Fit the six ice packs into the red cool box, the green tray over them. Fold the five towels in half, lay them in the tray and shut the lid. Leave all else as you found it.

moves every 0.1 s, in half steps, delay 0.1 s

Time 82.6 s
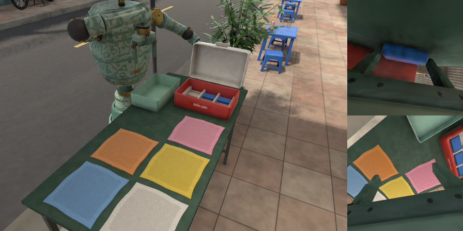C536 R467617537500600500570500572110e404571503 L586708628510564424599500513092e529631699

L499500501500500500493
L499500501500500500493
L500498500500500500493
hold
hold
hold
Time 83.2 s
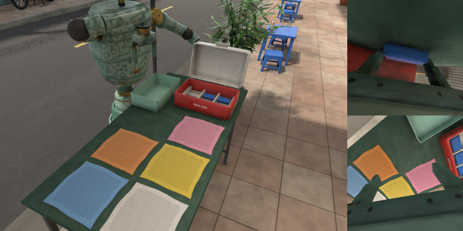C536 R467617537500600500570500572110e404571503 L586708628510565424599500513085e529630699

L495486515
L495472532e489482532
L493462551503500500500e485472545
L491454558504500502500e486458549
L493440559507500502500e493438551
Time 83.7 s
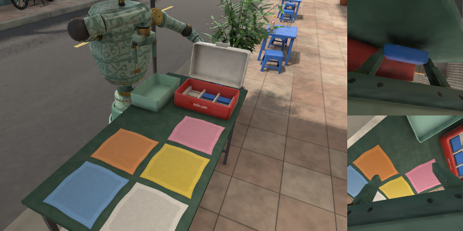C536 R467617537500600500570500572110e404571503 L585702636510566425599500513085e528627705

L497432555507502502500e502418542
L500422544510502502500e509406530
L506416533510500502500
L509410524510500502500
L511410520510500502500
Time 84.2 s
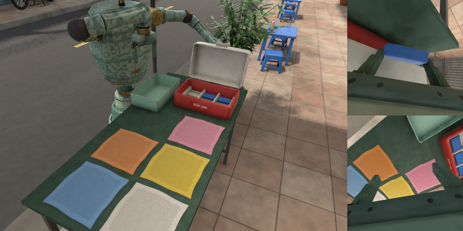C536 R467617537500600500570500572110e404571503 L586683648509572431599500513085e528605715

L511410514513502502500
L511410514510502502500e496436501
L510410513508504500500e488456508
L507410513508504500500e484468512
L507410510507504502500e484478512
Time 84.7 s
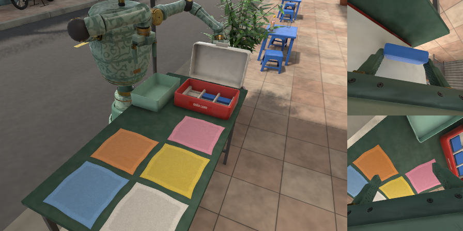C536 R467617537499600500570501572110e404571503 L589659652507578438599500511085e528584716

L507408507507506502500e486488511
L506408506506508500500e490488507
L504408504506508500500e496488501
L504408502506508500500e500502500
L503414503506508500500e506512497
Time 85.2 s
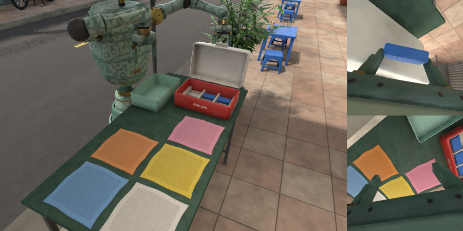C536 R467617537500600500570501572110e404571503 L590634654503582443600500505085e524579718

L504420502503508500500e509518495
L501426499503508500500e523546486
L500438500503506500500e535594473
L503450506503504500500e541606459
L504462507e532568458
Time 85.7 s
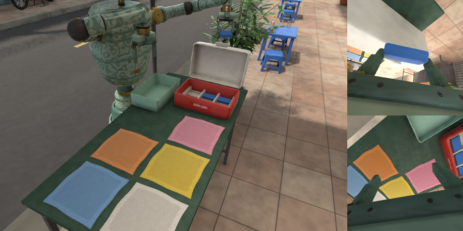C536 R467617537500600500570500572110e404571503 L591615654500584446600500499085e529590715

L503464500503504500500e524520467
L499480499
L497492497
hold
hold
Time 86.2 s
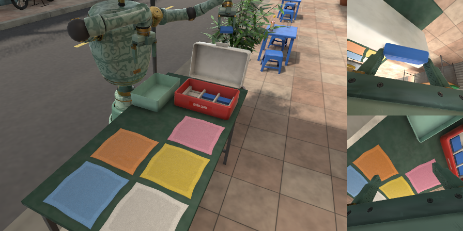C536 R467617537500600500570500572110e404571503 L592609654498585447600500497085e534598708

hold
hold
B501498500
B503491501
B506480502
B509469503
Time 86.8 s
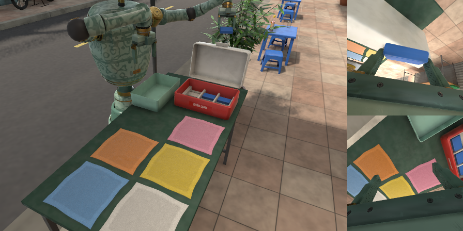C536 R466617536499600499570501572110e404571502 L591610653498585447600500497085e533598707

B512459504
B515451505
B517444506
B518440506
B519437506
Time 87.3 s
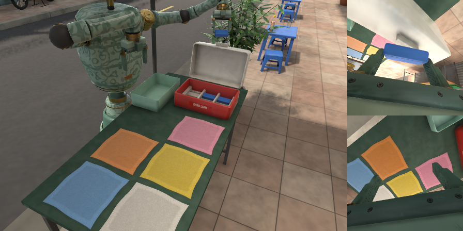C536 R456617513499600500568501573110e395571481 L578610632499585447600500499085e521598688

B520436506
B519438507
B518441506
B516447505
B514454504
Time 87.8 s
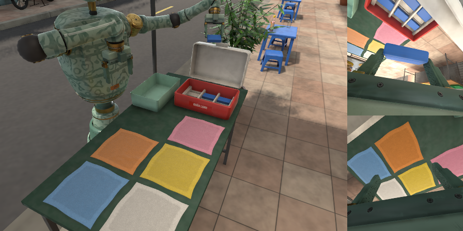C536 R443617482500600500567500574110e383571449 L563609605501585447600500501085e504598659

B511463504
B508474503
B504485502
hold
hold
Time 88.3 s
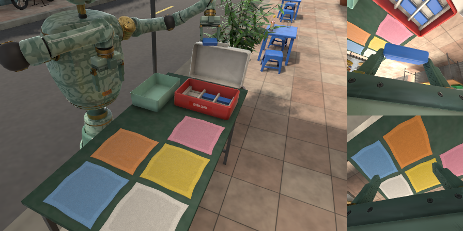C536 R437617469500600500566500575110e377571432 L556609592501585447600500502085e496598644

hold
hold
hold
hold
hold
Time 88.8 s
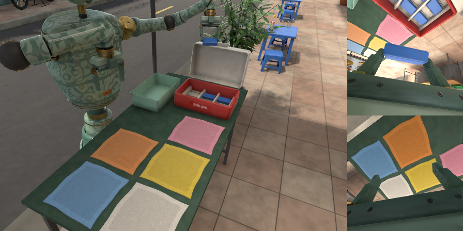C536 R437617469500600500566500575110e377571432 L556609593501585447600500502085e496598644

L486506485497502500500
L473514468497506500500
L462522454497508500500
L455526444496508501500e468446536
L448530436493510501500
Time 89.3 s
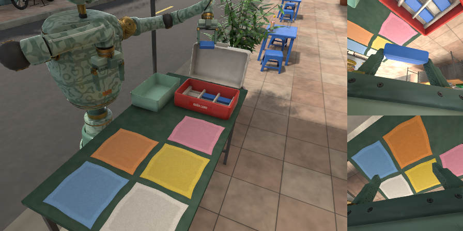C536 R437617469499600500566501575110e376571432 L550613586499584446600500499085e493596647

L445532433493512501500
L442536431493512501500
L444536429491510503500
L444534432493510501500
L441532432492512500500
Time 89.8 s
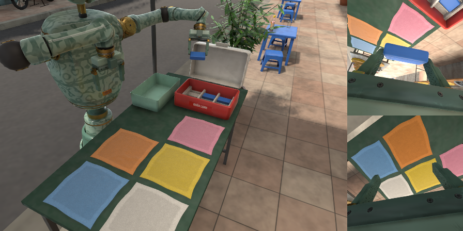C536 R437617469499600500566501575110e376571432 L536623568493581441599501489085e489587651

L442534431492512500500
L442534431493510501500
L444536432493510501500
L444536432493512501500
L444540435493512501500
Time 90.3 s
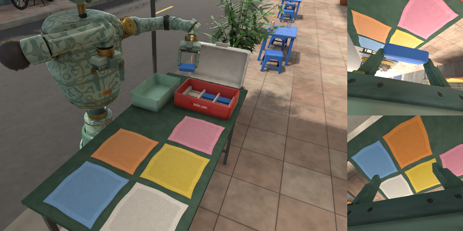C536 R437617469500600500566501575110e376571432 L520632549486577437598500479085e492599647

L447546438493510501500
L449554443493508501500
L450558448494508503500
L450564453494508503500
L454568458494508503500
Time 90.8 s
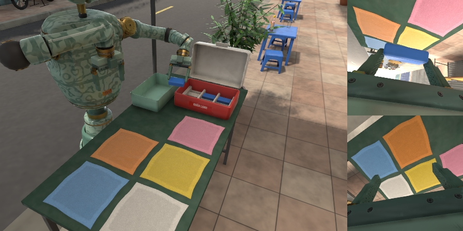C536 R437617469500600500566501575110e376571432 L507647533479573434596501470085e496616638

L456570459493508501500
L456570459494506500500
L454570461496506501500e481568468
L454570461494508503500e477568467
L456570459494508503500
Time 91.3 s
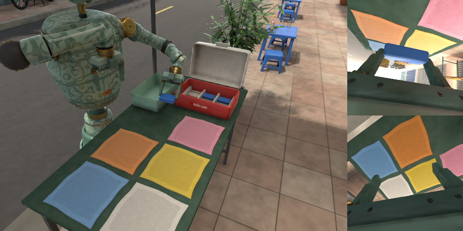C536 R437617469500600500566501575110e376571432 L495666522474569432593500464085e492633630

L456570459494506503500
L459574462496506501500
L463576466496506501500
L470578474496504501500
L478578482497502500500
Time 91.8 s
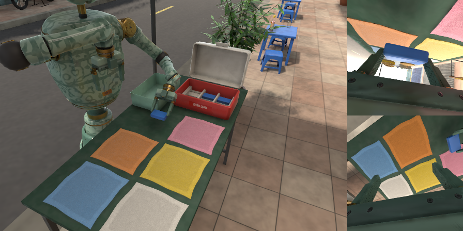C536 R437617469500600500566500575110e376571432 L484686512468565431591501458085e485648621

L487572493
L496564498
L500554500500500500500
L501544501
L500534500
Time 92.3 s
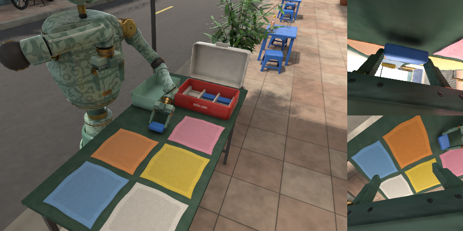C536 R437617469500600500566500575110e377571432 L482703510467564431590500457085e478655616

L499524501
L499512501
hold
hold
L500502500500500500513
hold
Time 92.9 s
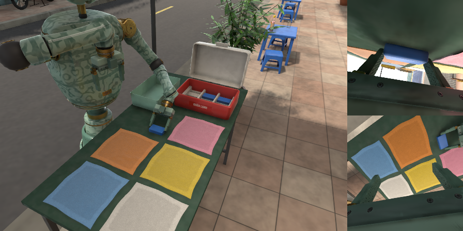C536 R437617469500600500566500575110e376571432 L481708510467564431590500457085e476657615

hold
L500498500
hold
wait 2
L500478500504500499500
L501458501506500497500e514488506
